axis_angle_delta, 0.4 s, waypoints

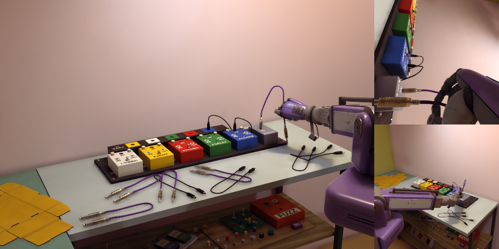R 603 -400 139, 72 -54 -43, 69 57 44, 0, tips 18 38 104, 20 52 103, 7 32 77, -8 29 70, -16 30 61. Base. Camera -338 1301 797, 61 -72 -34, -77 -64 -2

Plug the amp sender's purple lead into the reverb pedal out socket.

position: 0.3 2.1 5.6; rotation: -0.84 0.38 0.40 9.2; thumb: 0.2 1.6 -1.2; index: 0.4 -1.7 -1.4; middle: 0.0 -0.1 -0.5; ring: 0.0 -0.1 -0.6; little: 0.0 0.0 -0.2
base: 0.0 0.0 0.0
